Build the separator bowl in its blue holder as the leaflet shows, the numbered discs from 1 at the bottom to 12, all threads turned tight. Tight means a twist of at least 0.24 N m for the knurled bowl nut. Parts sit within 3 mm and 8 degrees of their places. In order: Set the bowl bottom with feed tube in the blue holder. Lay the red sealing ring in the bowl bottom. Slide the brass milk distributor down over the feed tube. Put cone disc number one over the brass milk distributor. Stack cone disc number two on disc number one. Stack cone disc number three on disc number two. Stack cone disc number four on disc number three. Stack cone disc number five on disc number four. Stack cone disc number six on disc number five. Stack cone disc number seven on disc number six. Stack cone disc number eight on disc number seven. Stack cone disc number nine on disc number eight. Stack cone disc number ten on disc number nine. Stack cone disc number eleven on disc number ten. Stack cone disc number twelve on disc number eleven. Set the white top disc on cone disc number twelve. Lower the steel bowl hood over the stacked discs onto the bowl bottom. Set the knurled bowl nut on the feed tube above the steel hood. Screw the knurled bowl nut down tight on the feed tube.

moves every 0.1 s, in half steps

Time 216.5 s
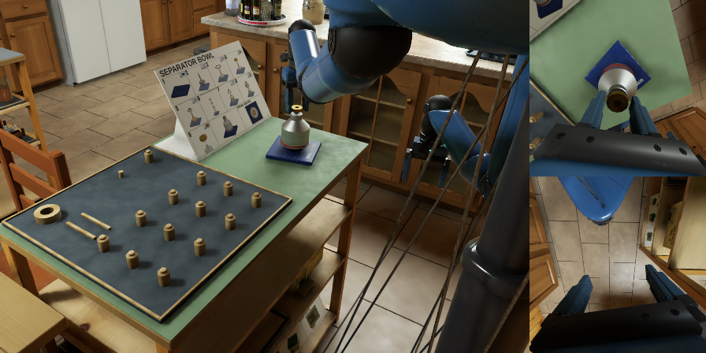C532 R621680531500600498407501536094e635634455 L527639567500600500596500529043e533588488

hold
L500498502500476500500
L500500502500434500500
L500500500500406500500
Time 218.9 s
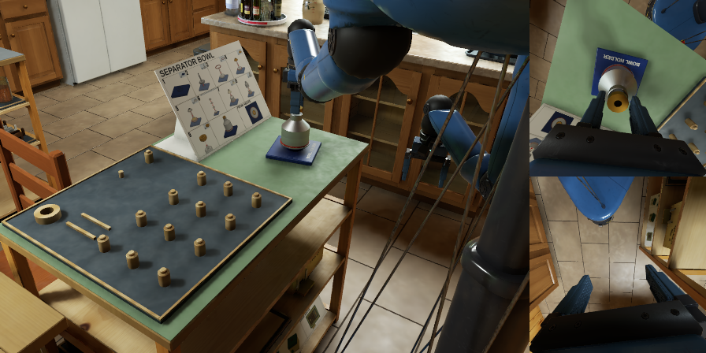C532 R621680531500600498407501536094e635634455 L527639568500600500483500401043e532588488

L500500498500396502500
L500498500500396502500
L500498500500398500500
L500498500502398500500
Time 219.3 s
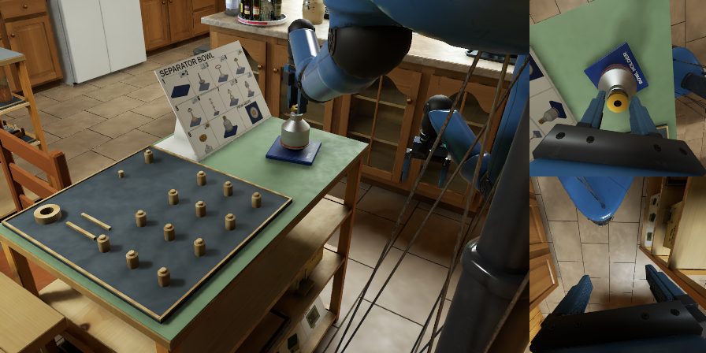C532 R621680531500600498407501536094e635634455 L527639568500600500558500418043e532588489

L500500498500396500500
L500500500500420500500
L500500500500462500500
hold
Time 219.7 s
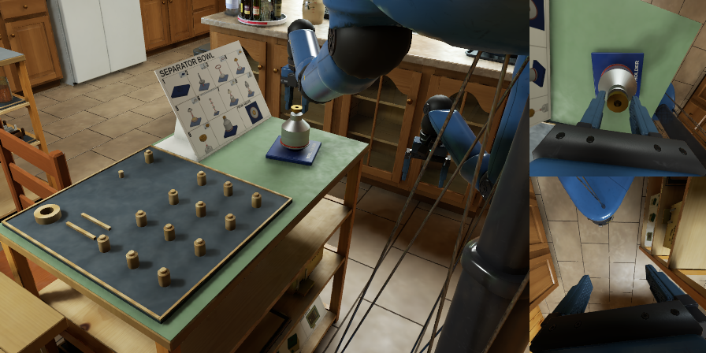C532 R621680531500600498407501536094e635634455 L527639568500600500589500453043e532588488

hold
L500498500500502500482
hold
hold
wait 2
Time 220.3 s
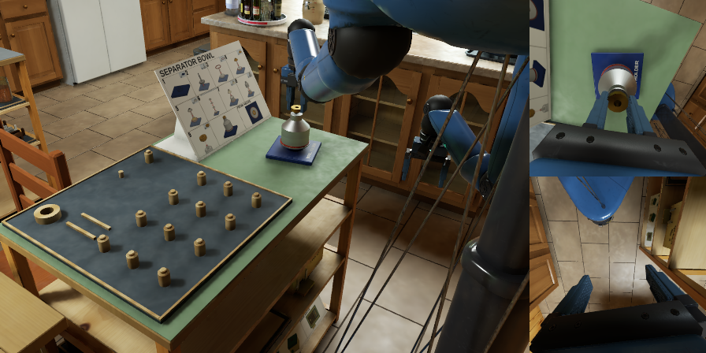C532 R621680531500600498407501536094e635634455 L527639568500600500588500453033e532588488

hold
hold
hold
L500500498500522500500
L500500498500564500490
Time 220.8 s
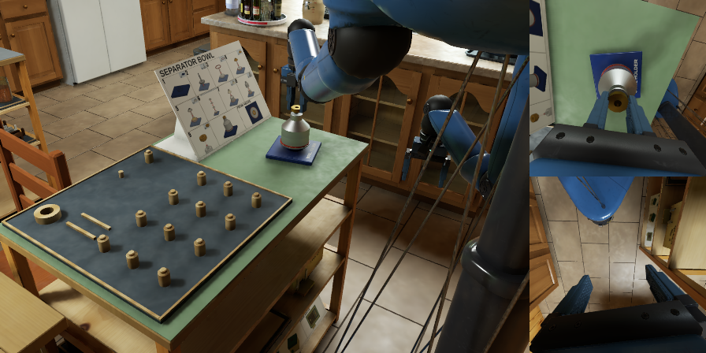C532 R621680531500600498407501536094e635634455 L527639568500600500581500441033e532588488

L500500500500594500500
L500500500500602500500
L500500500500604500500
L500500500500604500500
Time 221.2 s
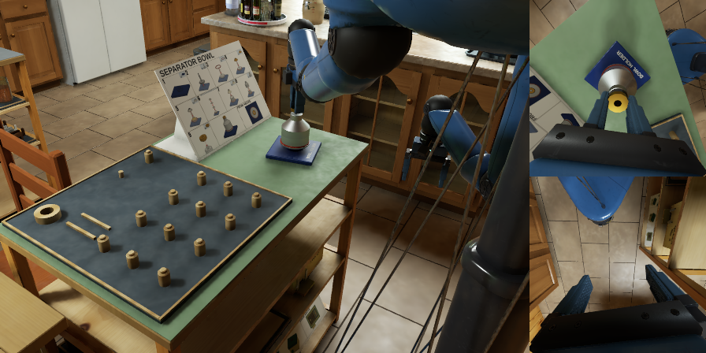C532 R621680531500600498407501536094e635634455 L527639568500600499517500401033e533588488

L500500500500604500500
L500500500500604498500
L500500500500602498500
L500500500500602498500
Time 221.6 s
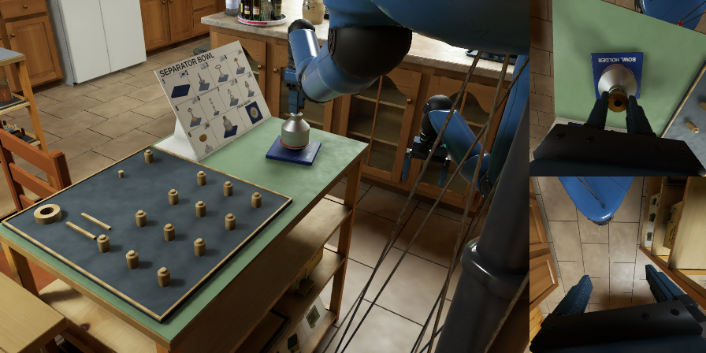C532 R621680531500600498407501536094e635634455 L527639568500600500443500418032e533588488

L502500500500604500500
L502500500500604500500
L500500500500604498500
L500500498500604498500
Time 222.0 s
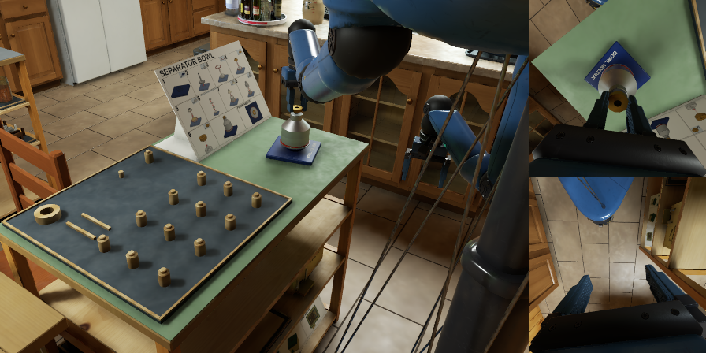C532 R621680531500600498407501536094e635634455 L527639568500600500401500483032e533588488

L500500498500604498500
L502500500498602498500
L502500500498602500500
L502500498500604500500
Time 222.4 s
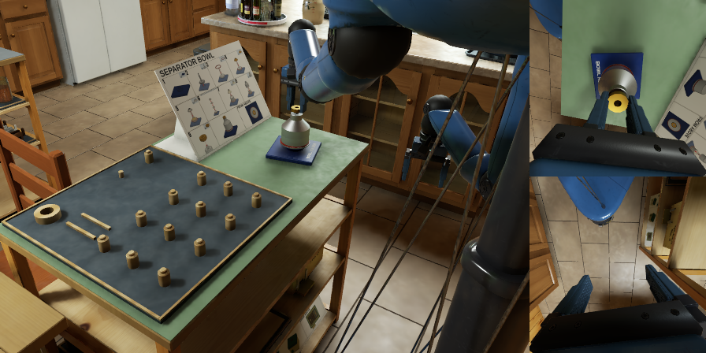C532 R621680531500600498407501536094e635634455 L527639568499600500418499557032e533588488

L500500498500604498500
L500500498498604498500
L500500498498604500500
L502500498498604500500
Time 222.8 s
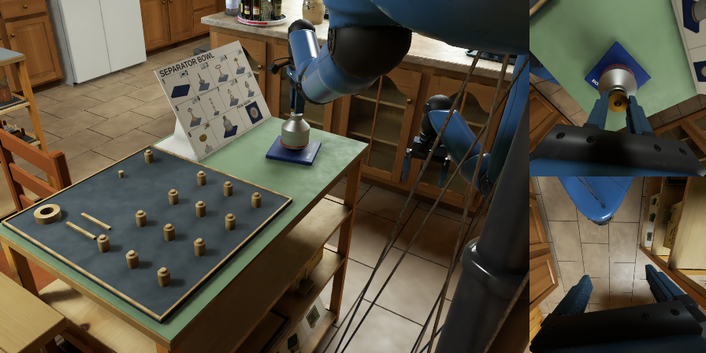C532 R621680531500600498407501536094e635634455 L527639568500600500483500599032e533589488

L502500498498604500500
L500500498498604500500
L500500498498604500500
L500500498498602500500
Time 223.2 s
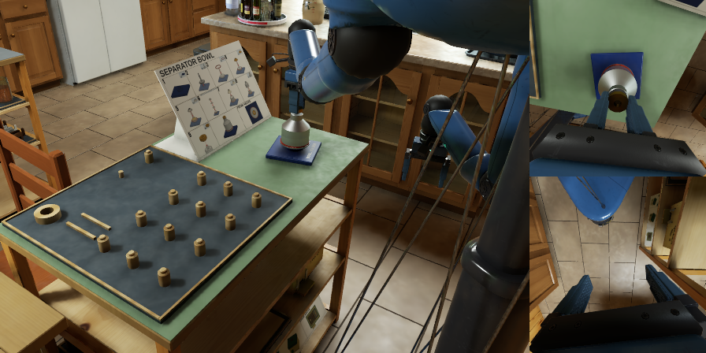C532 R621680531500600498407501536094e635634455 L527639568500600500558500582032e533588488

L500500498498602500500
L500500498500604500500
L500500498500580500500
L500500500498538500500
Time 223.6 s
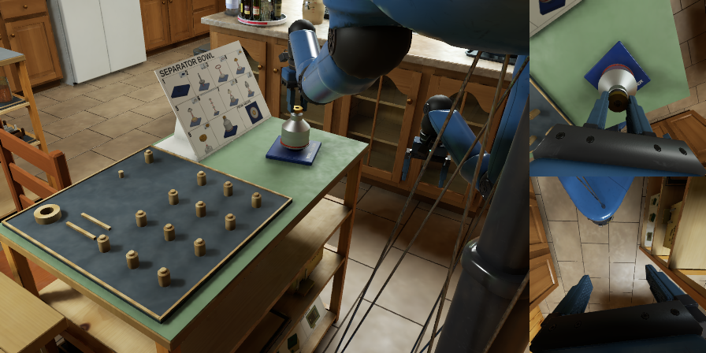C532 R621680531500600498407501536094e635634455 L527639568500600500595500531032e533589488

hold
hold
L500500498500500500500
hold
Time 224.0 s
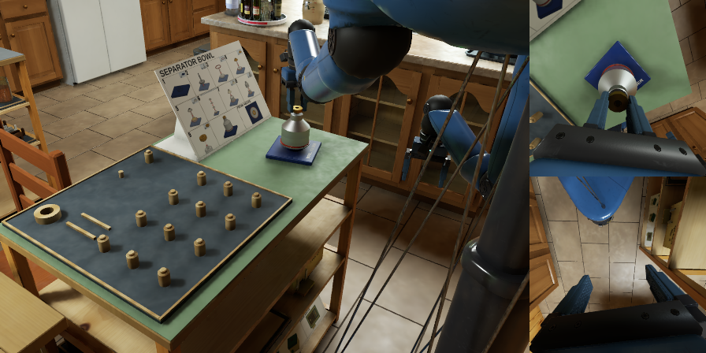C532 R621680531500600498407501536094e635634455 L527639568500600500596500529032e533588488

hold
L500500498500500500511
hold
L500500500
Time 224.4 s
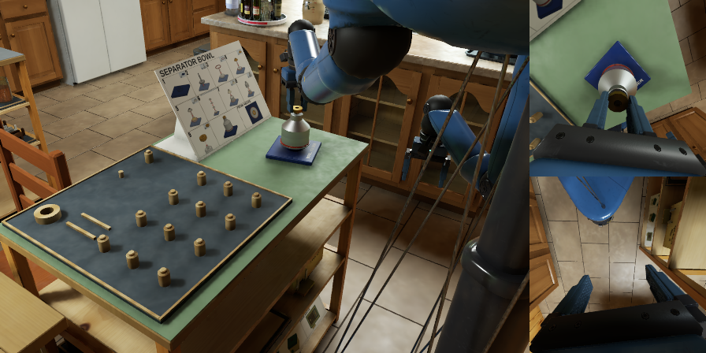C532 R621680531500600498407501536094e635634455 L527639568500600500596500529041e533589488

hold
hold
hold
L500498500500476500500
L500498500500436500500
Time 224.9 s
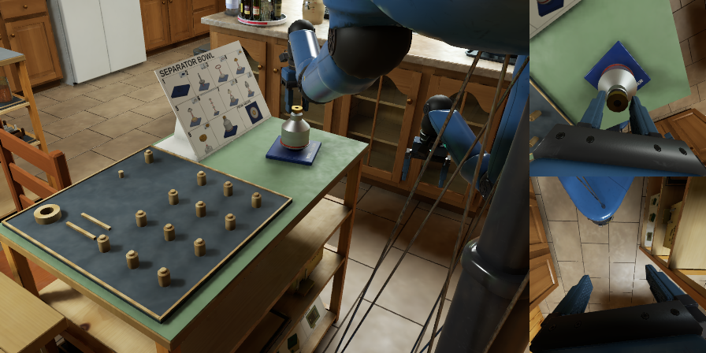C532 R621680531500600498407501536094e635634455 L527639568500600500593500536043e533588488

L500500498500406500500
L500500498500398500500
L500500500500398500500
L500500500500396500500
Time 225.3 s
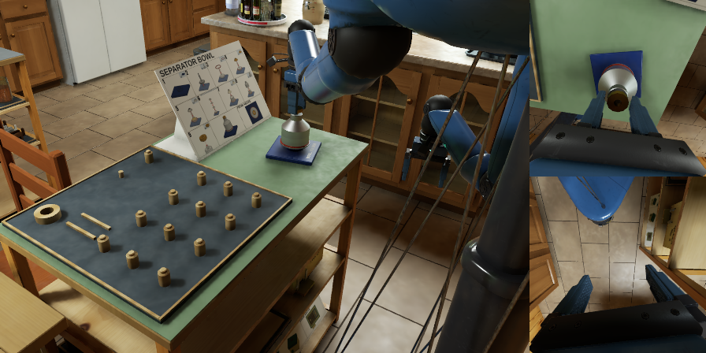C532 R621680531500600498407501536094e635634455 L527640568500600500545500589043e533588488

L500500500500396500500
L500498500498396500500
L500498500498396500500
L500498500500398502500
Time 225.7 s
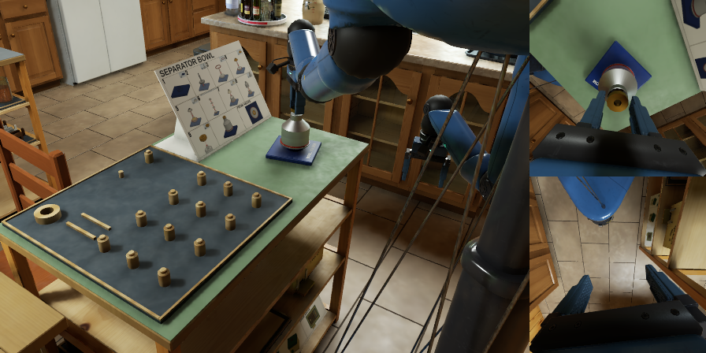C532 R621680531500600498407501536094e635634455 L527639568500600500468500595044e532588488

L500500498500398502500
L500500498500396500500
L500500500500396500500
L500498500500396500500
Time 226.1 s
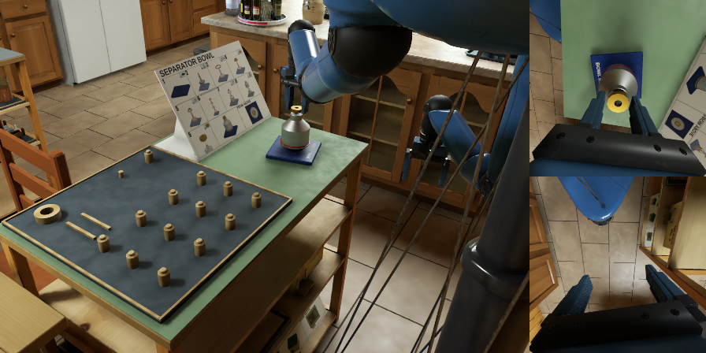C532 R621680531500600498407501536094e635634455 L527640568500600500410500544043e533588488

L500498500500398500500
L500500500500398500500
L500500500500396500500
L500500498500396500500
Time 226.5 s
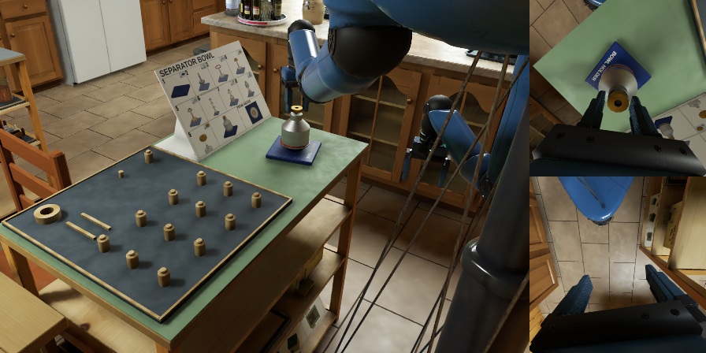C532 R621680531500600498407501536094e635634455 L527640568500600500405500468044e532588488

L500500498500396502500
L500498500500398502500
L500498500500398500500
L500500500500396500500
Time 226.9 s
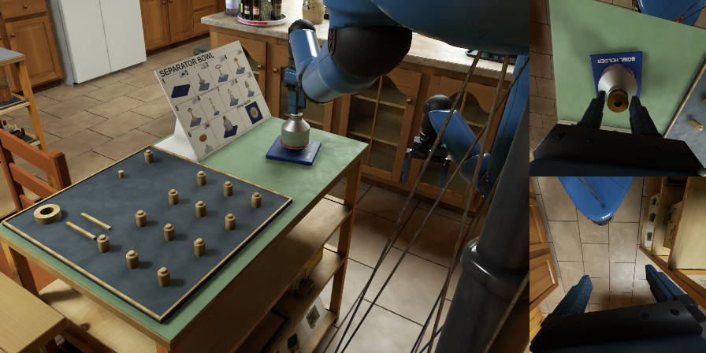C532 R621680531500600498407501536094e635634455 L527639568500600500455500411044e533588488

L500500500500396500500
L500498500500398500500
L500498500500398500500
L500500500500396500500
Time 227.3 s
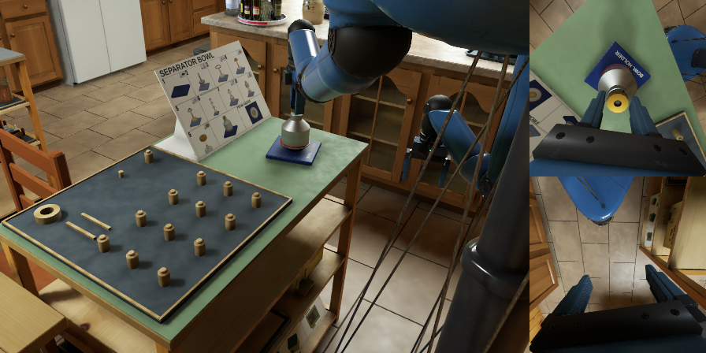C532 R621680531500600498407501536094e635634455 L527639568500600499532499405044e532588488

L500500500500396502500
L500500498500396502500
L500498498502420500500
L500500500500462500500
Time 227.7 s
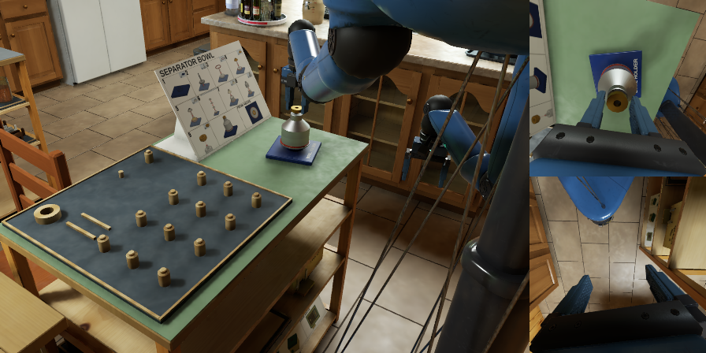C532 R621680531500600498407501536094e635634455 L527639568500600500586500450043e533588488

L500500500
hold
L500500500500502500482
hold
hold
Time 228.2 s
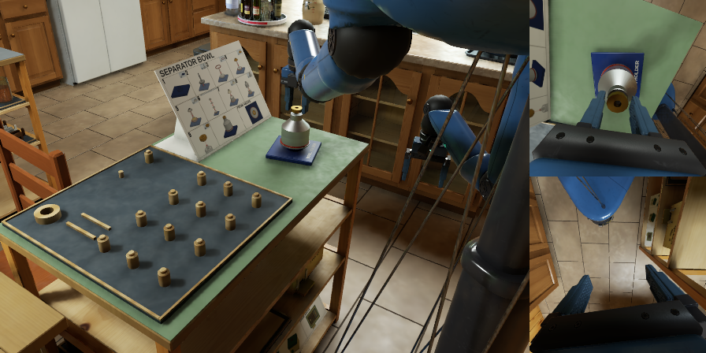C532 R621680531500600498407501536094e635634455 L527640568500600499588500453043e533588489

L500498498
hold
hold
hold
hold
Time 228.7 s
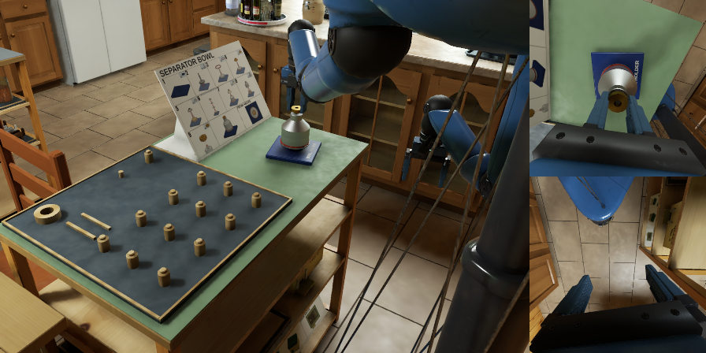C532 R621680531500600498407501536094e635634455 L527639568500600499588500453033e533588488

L500500500500522500490
L500500500500564500500
L500500500500594500500
L500500500500602498500
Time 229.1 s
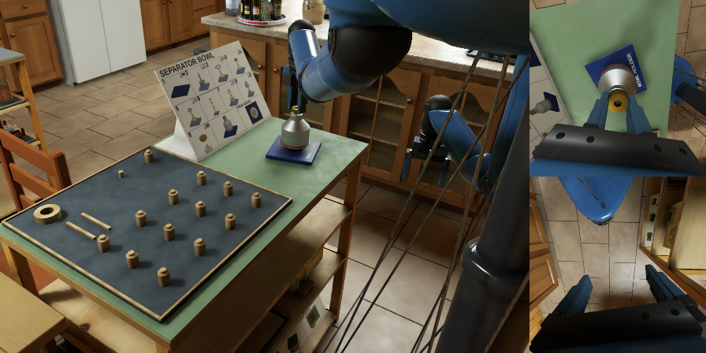C532 R621680531500600498407501536094e635634455 L527640568500600499554500416033e533588489

L500500500500604498500
L500500498500604498500
L502500498500604498500
L502500500500604498500
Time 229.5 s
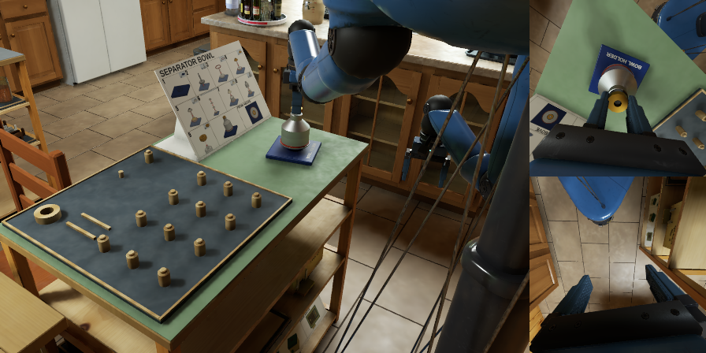C532 R621680531500600498407501536094e635634455 L527640568500600500478500402033e533588488

L500500500500604498500
L500500500500602498500
L500500500500602498500
L502500500500604498500
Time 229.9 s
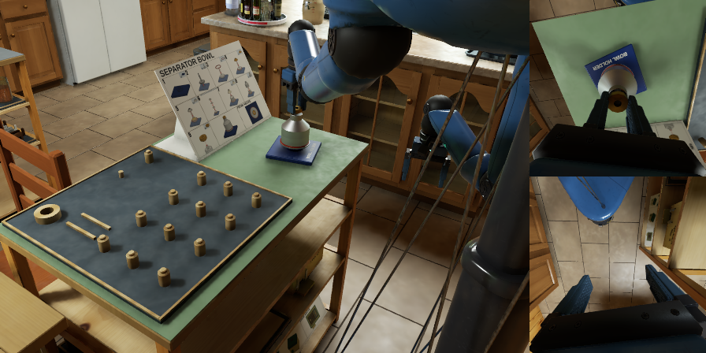C532 R621680531500600498407501536094e635634455 L527640568500600500416500446033e533588488

L502500500500604498500
L502500498500604500500
L502500498500604498500
L500500500498604498500
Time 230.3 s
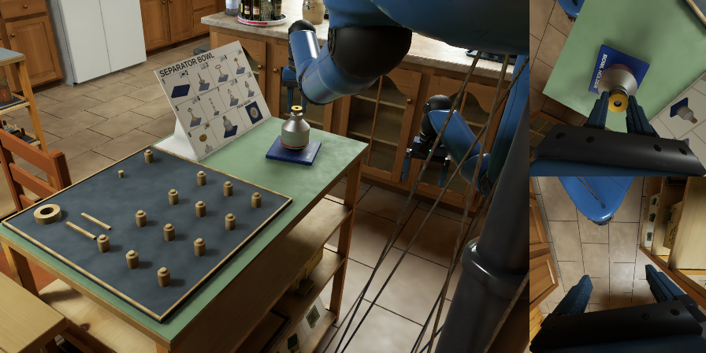C532 R621680531500600498407501536094e635634455 L527640568500600500402499522033e533589488

L500500500498604498500
L502500498498602500500
L502500498500602500500
L500500498498604498500
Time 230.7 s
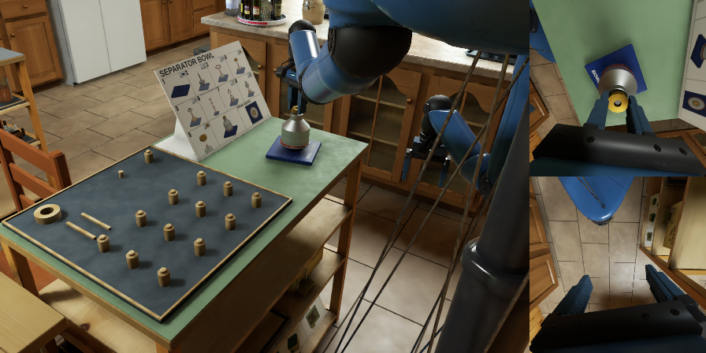C532 R621680531500600498407501536094e635634455 L527640568500600500446499584033e533589488

L500500498498604498500
L500500498498604500500
L502500498500604500500
L500500498498602500500
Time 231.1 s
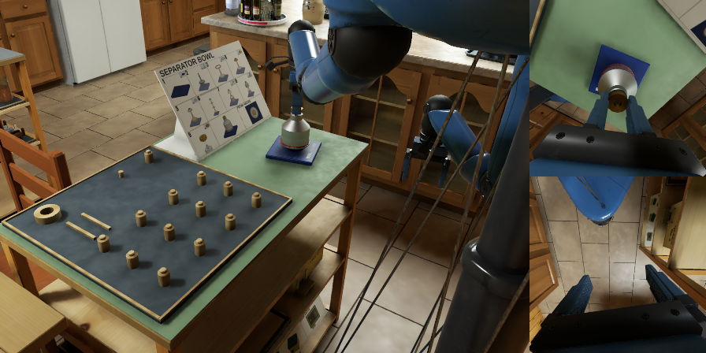C532 R621680531500600498407501536094e635634455 L527640568500600500522500598033e533589488

L500500498498602500500
L500500498500604500500
L500500498500604500500
L500500500498604500500
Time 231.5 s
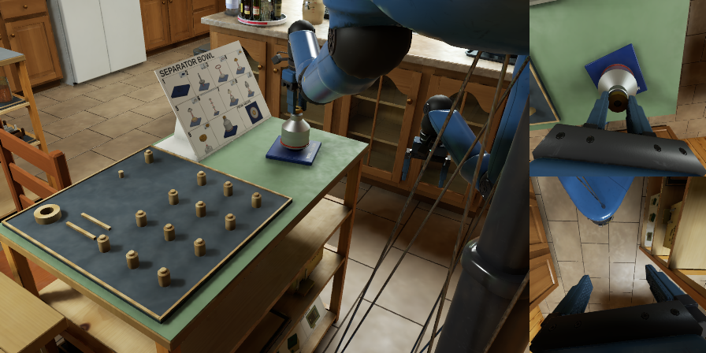C532 R621680531500600498407501536094e635634455 L527640568500600500584500554033e533589488

L500500500500580500500
L500500498500538500500
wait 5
L500500498
hold
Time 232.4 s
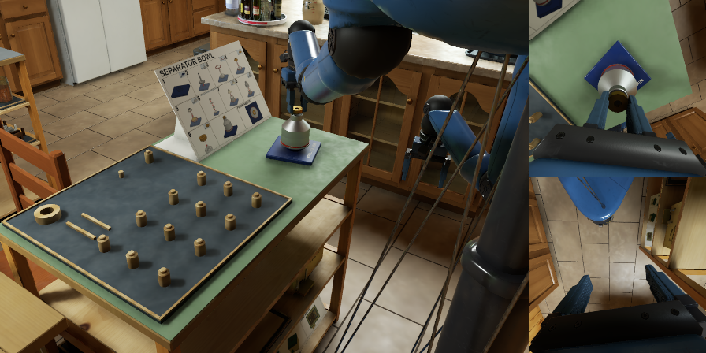C532 R621680531500600498407501536094e635634455 L527640568500600500596500530033e533588488

hold
L500500498500500500511
hold
hold
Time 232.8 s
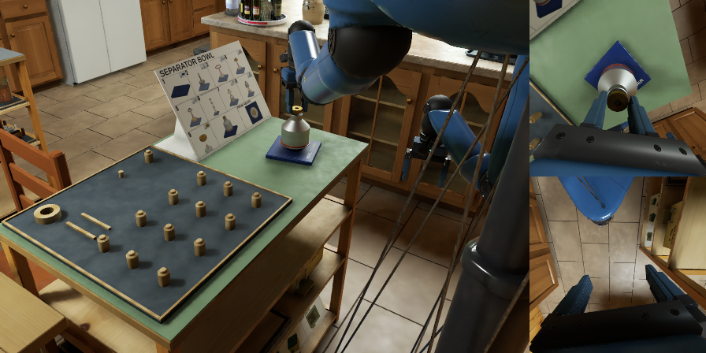C532 R621680531500600498407501536094e635634455 L527640567500600500596500530043e533589488

hold
hold
hold
L500498500500478500500
L500498500500436500500
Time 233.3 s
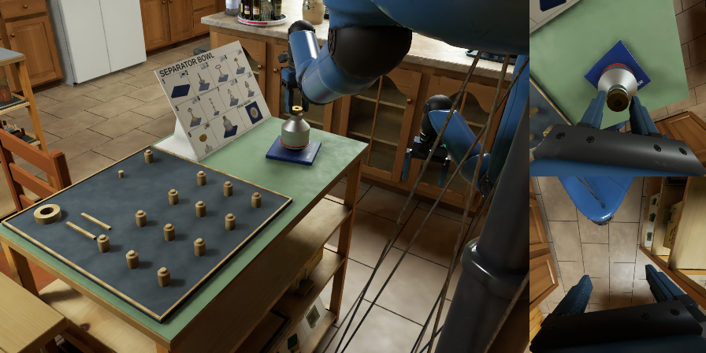C532 R621680531500600498407501536094e635634455 L527640567500600500591500542044e533589488

L500500500500406500500
L500500500500398500500
L500500500500396500500
L500498500500396500500
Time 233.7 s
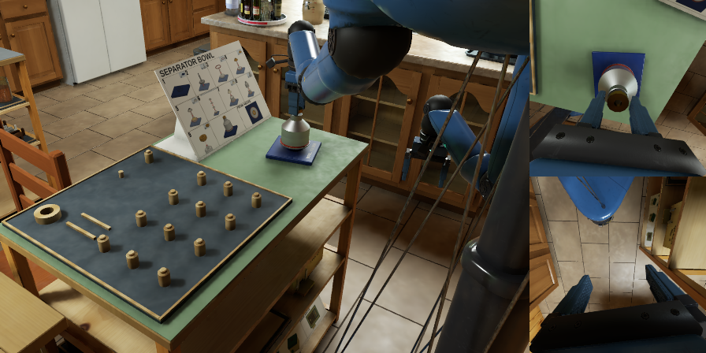C532 R621680531500600498407501536094e635634455 L527640568500600500535500594044e533589488

L500498498500398500500
L500500498498398500500
L500500500498396500500
L500498500500396502500
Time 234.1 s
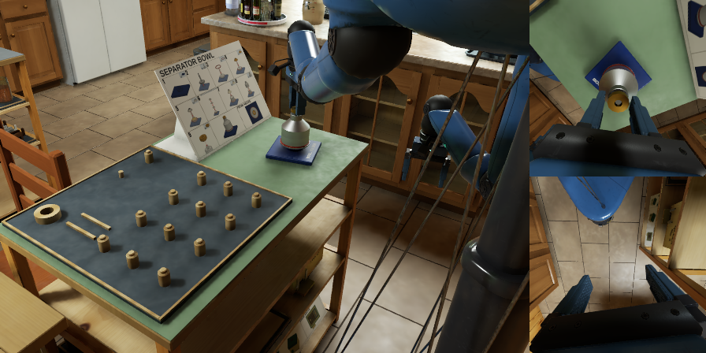C532 R621680531500600498407501536094e635634455 L527640567500600500459500591044e532588488

L500500500500396502500
L500500500500396500500
L500498500500398500500
L500498498500398500500
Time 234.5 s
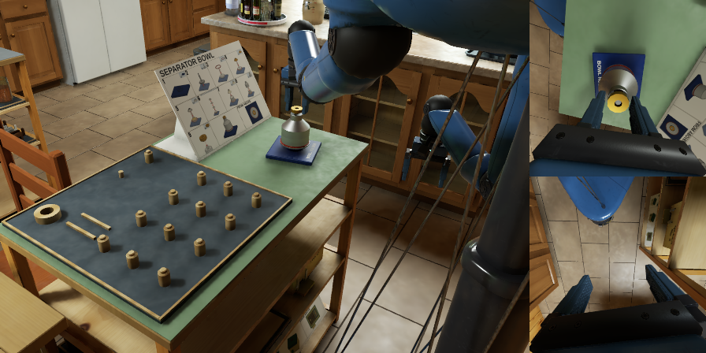C532 R621680531500600498407501536094e635634455 L527640567500600500407500536044e533588488

L500500498500396500500
L500500500500396500500
L500500500500396500500
L500500500500398500500
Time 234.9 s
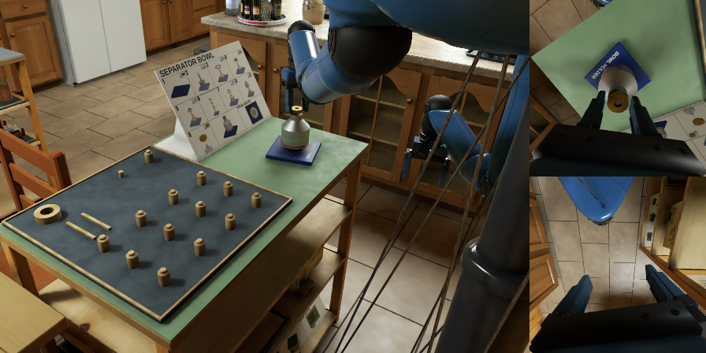C532 R621680531500600498407501536094e635634455 L527640567500600500409500459044e533588488

L500500500500398500500
L500498500500396502500
L500498498500396502500
L500500498500396500500
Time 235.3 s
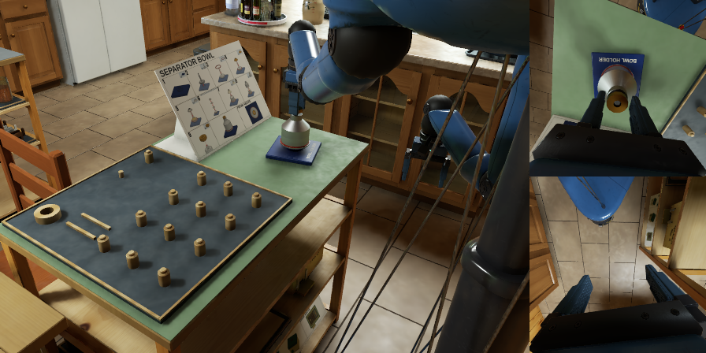C532 R621680531500600498407501536094e635634455 L527640567500600500465500406044e533588488

L500500500500398500500
L500500500500398500500
L500498500500396500500
L500498500500396500500
